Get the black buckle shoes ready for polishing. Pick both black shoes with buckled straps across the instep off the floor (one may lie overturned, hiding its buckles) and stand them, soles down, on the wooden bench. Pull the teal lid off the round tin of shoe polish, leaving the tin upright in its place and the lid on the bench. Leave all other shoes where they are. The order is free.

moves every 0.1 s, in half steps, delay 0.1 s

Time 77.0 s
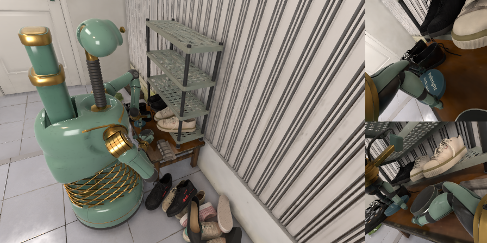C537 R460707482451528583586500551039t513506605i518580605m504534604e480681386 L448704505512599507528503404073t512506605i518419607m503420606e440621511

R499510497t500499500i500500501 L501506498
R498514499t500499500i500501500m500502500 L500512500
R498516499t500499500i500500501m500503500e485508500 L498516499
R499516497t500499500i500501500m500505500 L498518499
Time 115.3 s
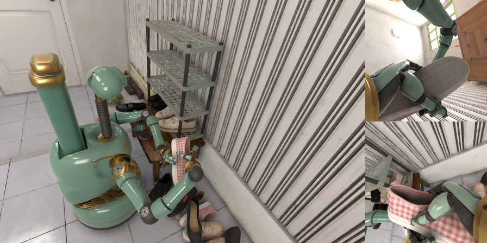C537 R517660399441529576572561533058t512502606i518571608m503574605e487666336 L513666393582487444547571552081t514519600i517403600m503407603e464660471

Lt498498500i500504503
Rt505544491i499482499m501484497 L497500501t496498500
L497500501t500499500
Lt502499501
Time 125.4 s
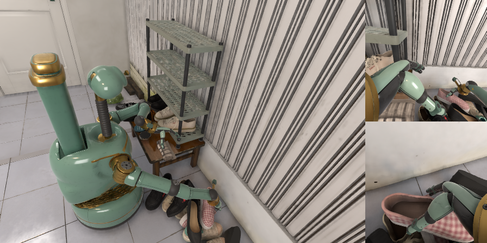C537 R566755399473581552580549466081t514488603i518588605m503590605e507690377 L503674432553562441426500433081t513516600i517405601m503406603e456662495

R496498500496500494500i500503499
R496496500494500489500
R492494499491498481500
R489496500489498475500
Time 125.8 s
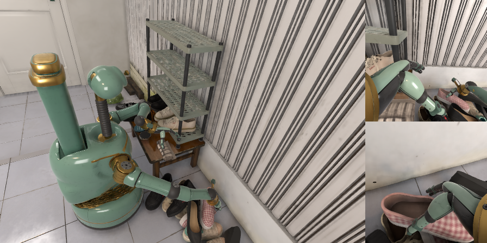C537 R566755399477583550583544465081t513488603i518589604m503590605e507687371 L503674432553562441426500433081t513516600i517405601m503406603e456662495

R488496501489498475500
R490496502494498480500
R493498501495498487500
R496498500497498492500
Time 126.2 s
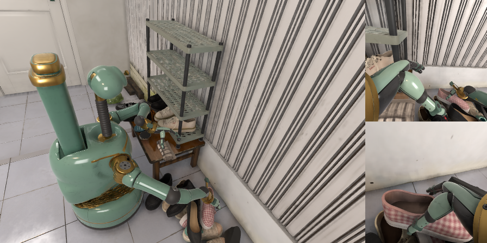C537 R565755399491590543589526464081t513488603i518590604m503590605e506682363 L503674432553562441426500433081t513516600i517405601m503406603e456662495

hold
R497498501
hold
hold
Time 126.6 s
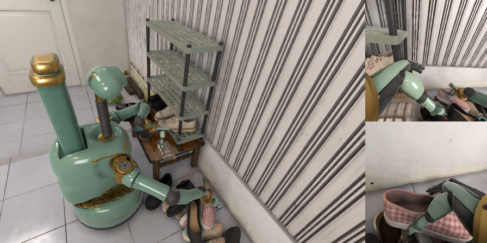C537 R564755399494590542591523464081t513488603i518590604m503590605e505682362 L503674432553562441426500433081t513516600i517405601m503406603e456662495

R496500498500500496500
R496500498500496491500
R494502499498494484500
R489504500499490478500
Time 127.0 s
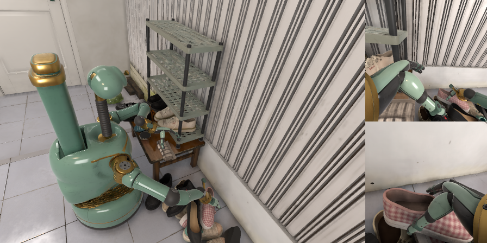C537 R564755399498591542592518466081t513488603i518590604m503590605e505682361 L503674432553562441426500433081t513516600i517405601m503406603e456662495

R489504500501488474500
R489504500501488474500
R489504500499488473500
R492502499501488474500
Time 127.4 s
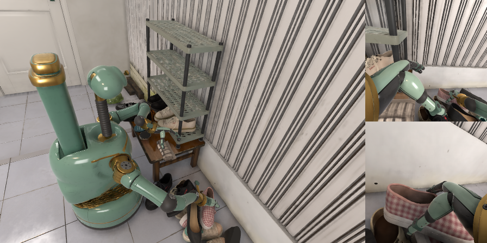C537 R562756399511590542596500474081t513488603i518590604m503590605e502685356 L503674432553562441426500433081t513516600i517405601m503406603e456662495

R494502499500492480500
R496500500499494488500
hold
R500500500501500498500
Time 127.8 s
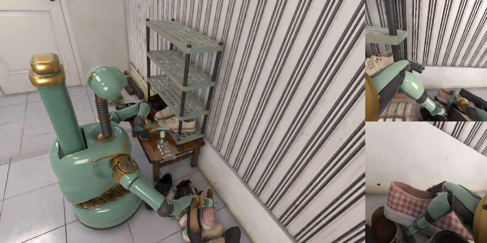C537 R562756399520588542597488480081t513488603i518590604m503590605e499688353 L503674432553562441426500433081t513516600i517405601m503406603e456662495

hold
Rt500505501i500495501m500495500
hold
Rt500504501i500497501m500494500
Rt500508500i500493500m500494500
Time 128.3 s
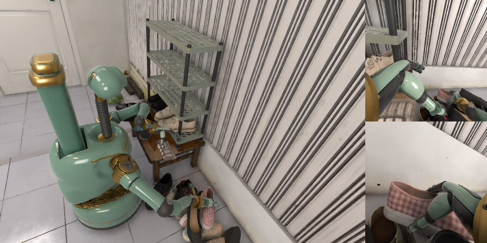C537 R562757399520588543597488479081t513492604i518586605m503587605e499689353 L503674432553562441426500433081t513516600i517405601m503406603e456662495

Ri500495500m500494500
Rt500506500i499500500m500495500
Rt500504501i500498501m500499501
Rt500520501i500485501m500494500
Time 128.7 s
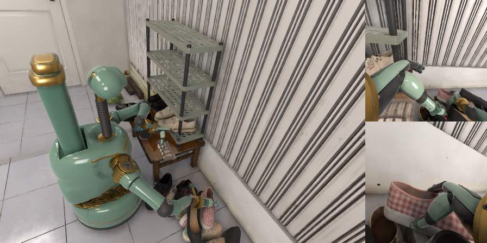C537 R562757399520588543597488479073t513497604i518583605m503582605e499689353 L503674432553562441426500433081t513516600i517405601m503406603e456662495

Rt501537497i499473500m500487499
R498498499t503549490i499468497m500483498
Rt503549490i499472498
Rt504549489i499472498m500483499
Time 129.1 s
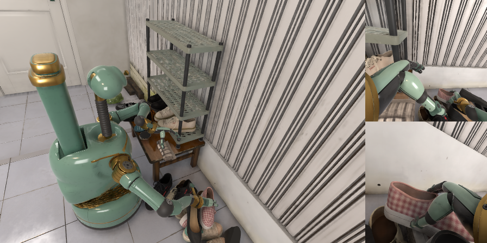C537 R562756399520588543597488479067t512499604i518577605m503580605e499688353 L503674432553562441426500433081t513516600i517405601m503406603e456662495

R500500500i499472497
Rm500483498
hold
R500498500500500500500
R500496500501500503500
R503492499500502509500
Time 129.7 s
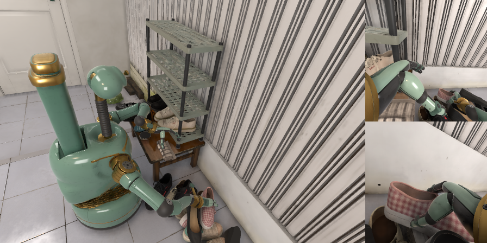C537 R562756399519588543597488480066t513499605i519577605m504579605e499688353 L503674432553562441426500433081t513516600i517405601m503406603e456662495

R503490499500502515500t504550482i498465492m500477496
R503484499503502519500
R503484497505502524500
R502486495503502528500
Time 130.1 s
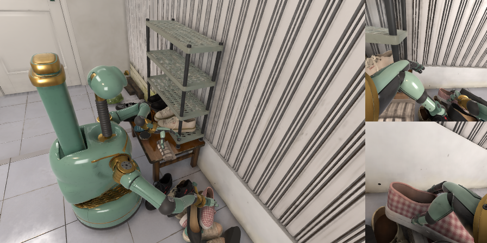C537 R562754398510589544598499479059t513504605i517574605m503576605e501684354 L503674432553562441426500433081t513516600i517405601m503406603e456662495

R504488491502502525500e517466525
R507488490503504523500e513480524
R506490492504504526500e511500520
R503492493503504528500
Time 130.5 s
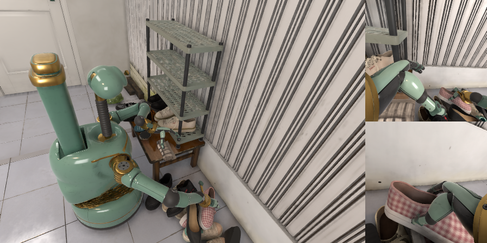C537 R563752397494589546596518477059t513504605i517574605m503576605e505677358 L503674432553562441426500433081t513516600i517405601m503406603e456662495

R498494495503502528500
R496496494504502526500
R496498494505502524500
R496498494503502519500
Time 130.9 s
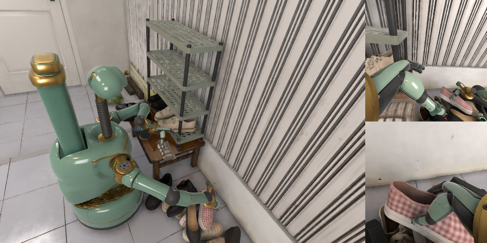C537 R563751395477584549589538476059t513504605i517574605m503576605e506680361 L503674432553562441426500433081t513516600i517405601m503406603e456662495

R495498496501500512500
R496498498499500506500
hold
hold
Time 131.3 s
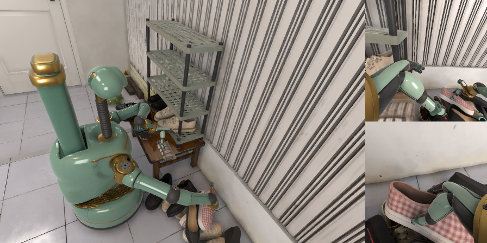C537 R562751394469580551585548477059t513504605i517574605m503576605e506683365 L503674432553562441426500433081t513516600i517405601m503406603e456662495

R500498500499500502500
R500498500501498503500
R499498502498496504500
R500498500498494504500
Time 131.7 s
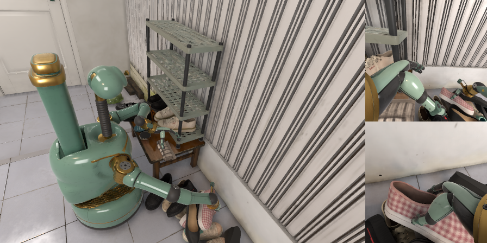C537 R562752394467580551584549478059t513504605i517574605m503576605e507684367 L503674432553562441426500433081t513516600i517405601m503406603e456662495

R502498501498494504500
R499498502498494504500e499530565
R494498504e499528552
R491498500499500502500t503551482i500466492e499516526
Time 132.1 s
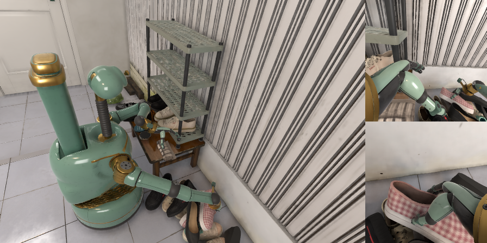C537 R563752394463579548584551481059t513504605i517574605m503576605e507688376 L503674432553562441426500433081t513516600i517405601m503406603e456662495

R496494500500500500500e500506509
hold
R496496498
hold
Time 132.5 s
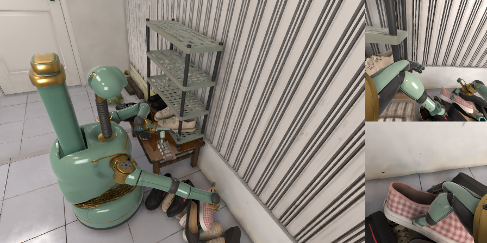C537 R562752395461579548584552482059t511504604i518573605m503576605e507690380 L503674432553562441426500433081t513516600i517405601m503406603e456662495

hold
Re504488477
R496498500498502499500t507551483e504478462
R494498499497506501500
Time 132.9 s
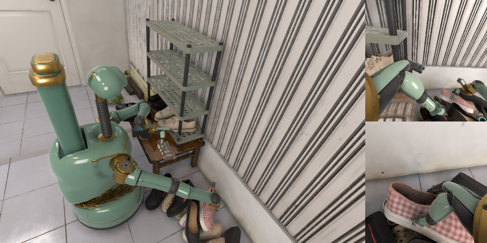C537 R563752395462579548584552482059t511504604i518573605m503576605e507689378 L503674432553562441426500433081t513516600i517405601m503406603e456662495

R493496501497506501500
R493498501496506500500
R494498499496506500500
R496498500
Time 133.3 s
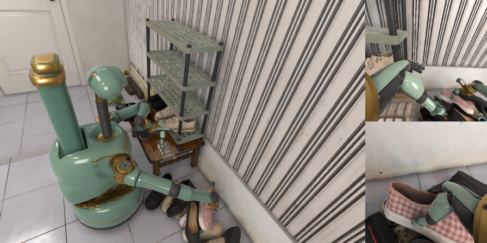C537 R562752395463580548582552477059t512503604i518573605m503576605e508684372 L503674432553562441426500433081t513516600i517405601m503406603e456662495

R496498500498502499500
R496500500498502499500
hold
R497498501
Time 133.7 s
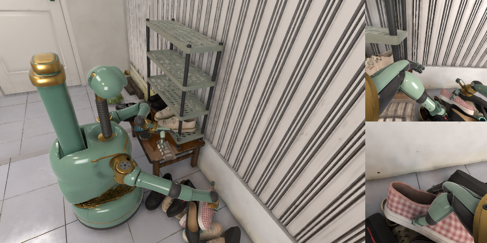C537 R562753395465580548582551475059t512503604i518573605m503576605e508683371 L503674432553562441426500433081t513516600i517405601m503406603e456662495

hold
Rt507552483
hold
hold
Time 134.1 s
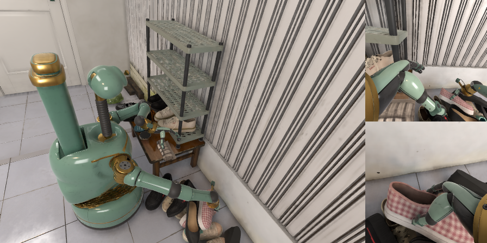C537 R562753395465580548582551474059t512503604i518573605m503576605e508684371 L503674432553562441426500433081t513516600i517405601m503406603e456662495

hold
R496498500t504542490i499475496m500484497
Rt501515500i500491500m500494500
Rt500499500i500501500m500501500
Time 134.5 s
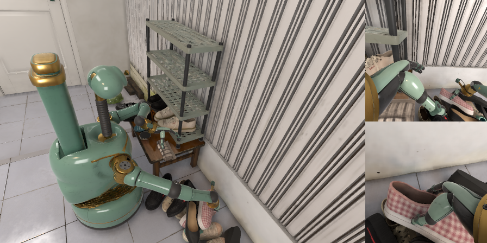C537 R562753395465580548582551475059t514503605i518573605m503576605e508684371 L503674432553562441426500433081t513516600i517405601m503406603e456662495

Rt500498500i500502500m500502500
Rt500506500i499499500m501500500
Rt500519499i499490500m500495500
Rt502534495i499479498m500488499
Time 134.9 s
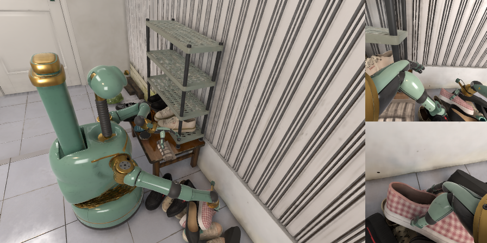C537 R562753395464580548582551475062t513502604i518575605m504578605e508683371 L503674432553562441426500433081t513516600i517405601m503406603e456662495

Rt504547488i499469495m500482498
Rt503544489i499471495m500483498
Rt503539491i499474496m500486498
Rt502528496i500483499m500490499
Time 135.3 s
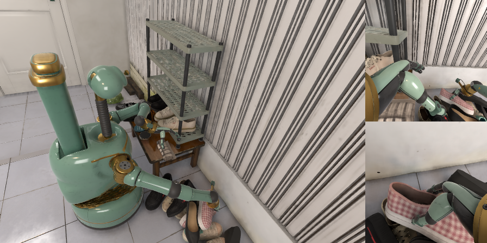C537 R562753395464580548582551475059t513504605i518574605m503577605e508683371 L503674432553562441426500433081t513516600i517405601m503406603e456662495

Rt501510500i500494500m500497500
Rt500499500i500501500m500501500
Rt500498500i500502500m500502500
Rt500498500i500503500m500503500
Rt500498500i500503500m500503500
hold
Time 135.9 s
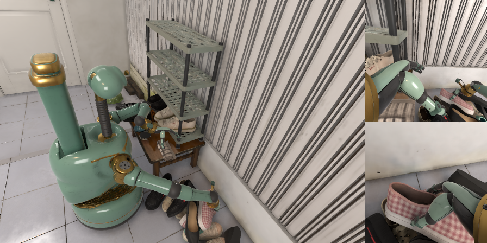C537 R562753395464580548582551474065t513501604i518577605m503579605e508683371 L503674432553562441426500433081t513516600i517405601m503406603e456662495

Rm500499500
Rm500498500
hold
hold
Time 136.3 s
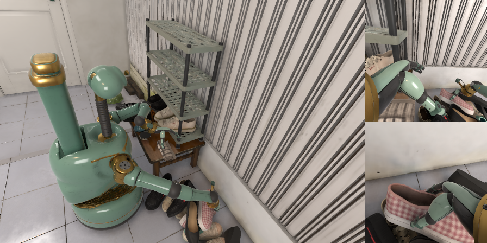C537 R562753395464580548582551474068t512499604i518579605m503580605e508683371 L503674432553562441426500433081t513516600i517405601m503406603e456662495

Rt500495500i500505500m500504500
Rt500496500
Rm500503500
hold
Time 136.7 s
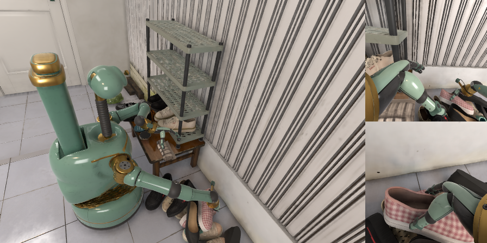C537 R562753395464580548582551474076t512495604i518583605m503583605e508683371 L503674432553562441426500433081t513516600i517405601m503406603e456662495

hold
Rt501501500
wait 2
R497498501501500498500t501499501i499501500m500502500
R497498503499498497500t501497500i499502500m500503500
R497496503497498497500i500502500
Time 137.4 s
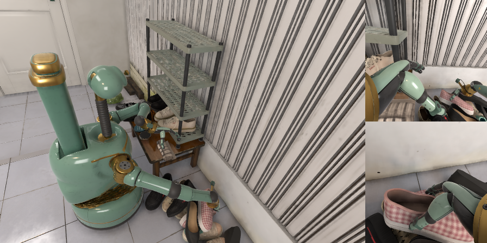C537 R562753395465580548582551475078t513494604i518584605m503584605e507683371 L503674432553562441426500433081t513516600i517405601m503406603e456662495

R497496503498500495500t500498500i500502500m500503500
R497496501498498495500
R497496501497498497500t500497499i500503499m500504500
R497496503493496490500
